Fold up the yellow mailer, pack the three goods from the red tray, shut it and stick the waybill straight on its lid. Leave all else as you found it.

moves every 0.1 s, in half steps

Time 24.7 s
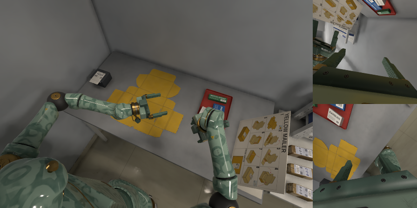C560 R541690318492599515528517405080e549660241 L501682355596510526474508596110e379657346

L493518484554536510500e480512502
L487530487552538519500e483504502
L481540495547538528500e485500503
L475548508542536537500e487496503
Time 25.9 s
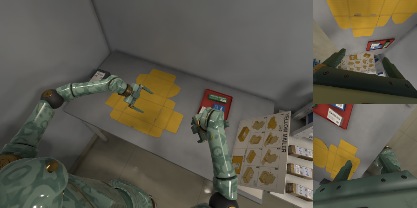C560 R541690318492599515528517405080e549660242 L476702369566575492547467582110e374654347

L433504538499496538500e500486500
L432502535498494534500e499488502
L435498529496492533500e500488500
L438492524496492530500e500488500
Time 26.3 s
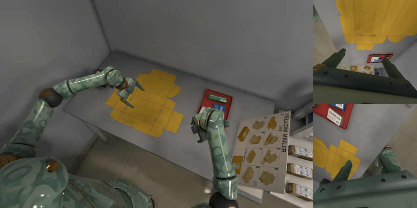C560 R541690318492599515528517405080e549661242 L462702376546589493550481585110e373652347

L444490518494492526500e500490500
L449492515494490523500e500492500
L453490513493490521500e500492500
L461490509493492518500e503494500
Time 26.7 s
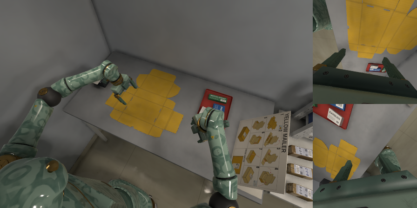C560 R541690318492599515528517405080e549660242 L452700380532594492546492589110e373650347

L466490506493494515500e503494500
L473490504495494512500e504494501
L479492503497494510500e501496498
L484494500
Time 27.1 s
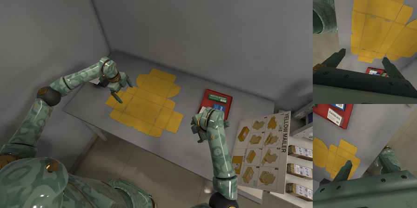C560 R541690318492599515528517405080e549660242 L447698381525596490542499591110e373649347

L492496501499498504500
hold
hold
hold
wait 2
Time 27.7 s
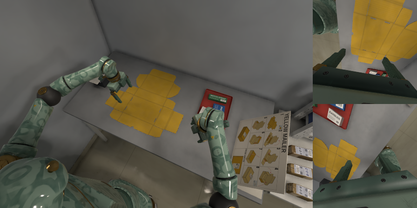C560 R541690318492599515528517405080e549661242 L446698381523597489542500591110e374648347

L497498497
hold
hold
hold
R500502500 L501502498
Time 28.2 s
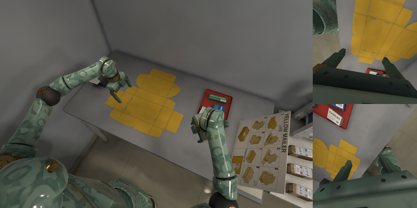C560 R541690318492599515528517405080e549661242 L445698381523597489542500591110e373648347

R500510500e503504500 L500510500e500512503
R500522500e507512498 L500522500e498524506
R500534500e508524499 L500536500e495536509
R500542500e508534499 L500544500498500499500e494542511
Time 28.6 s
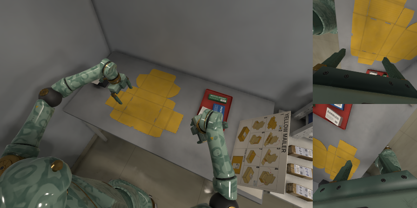C560 R541694318492599515528516405080e550663241 L446702381523597489542500591110e373653348

R498548499e508538499 L500548500e494546511
R498544499499500502500e508536499 L498544499e495544512
R500536500e509532502 L498536499e495538512
R501534498e509534502 L500536500e495538512
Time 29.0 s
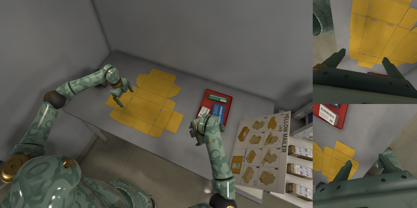C560 R541703318491599514528516405080e551671241 L446712381523597489542501591110e371662350

R501536498e510538500 L500538500e497540513
R500538500e510538500 L500538500e494540513
R500538500e509538502 L498536499499500502500e494540513
R498540499e509540502 L498540499e496544515
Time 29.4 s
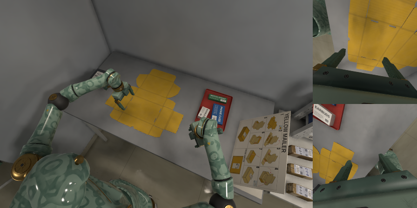C560 R541712318491599514528516405080e553679241 L446720381523597489542501591110e370671353

R498538499e510542503 L500538500e493544515
R498544499e510546503 L498544499e492550516
R498544499e512546502 L498544499e492550516
R500546500e512546502 L498546499e492552516
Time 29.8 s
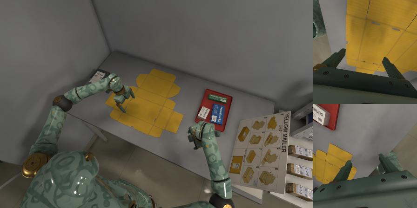C560 R541722318492599514528516405080e556689242 L446730381523597488542501591110e369681356

R500544500e510546503 L498544499e492550516
R500542497e510546503 L498544499e493550515
R500538497e510542500 L501538498e494546516
R498540499e512542502 L500538497e494548516
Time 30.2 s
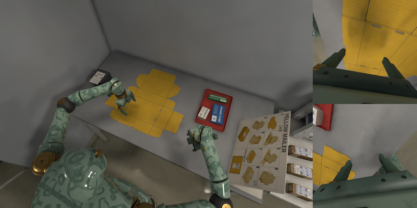C560 R541731318492599514528516405080e558698242 L446740381523597488542501591110e367691360

R498540499e510542503 L498538499e492550516
R498532499e510540503 L498532499501500498500e492546516
R498520496501500498500e509532502 L500520497e493536515
Re506518499 L498508496e496520507
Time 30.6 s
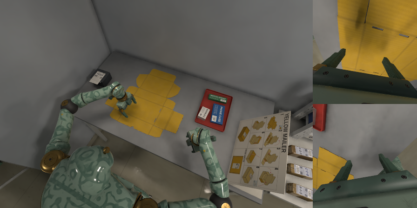C560 R541738318492599514528516405080e560706243 L446746381524597489541500591110e366701363

hold
hold
hold
hold
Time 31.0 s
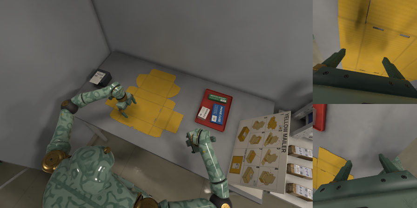C560 R541738317492599515528516405080e560707242 L445746381524597489541500591110e365702363

L500500500
R484502500500504500500 L502504507500500500460
R459508505501512498500 L508516519500500500460
R440512507501518496500 L510526529500500500460
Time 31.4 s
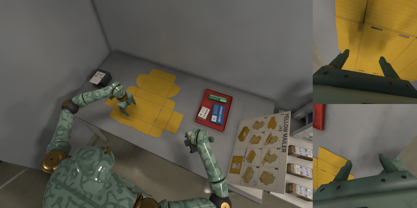C560 R539739318493599515526516405080e560708244 L446747382524597489542500591090e367702364

R434512508501520496500 L512530533503500500460
R434512508500520497500 L513528531503500500460
R434512508500520497500 L513528531500502500465
R434512508500520497500 L511528530
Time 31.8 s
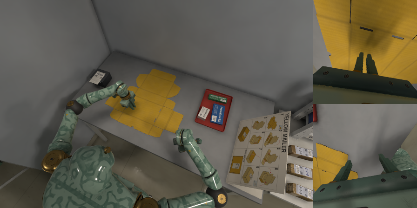C560 R523742320498599516510516402080e558711252 L449754390523597489542500591000e372704364

R432512507500520497500 L510528526
R435512506501520498500 L507526516503500500500
R435512506503520497500e483496548 L502528507
R434510505503520497500e485482550 L502522488
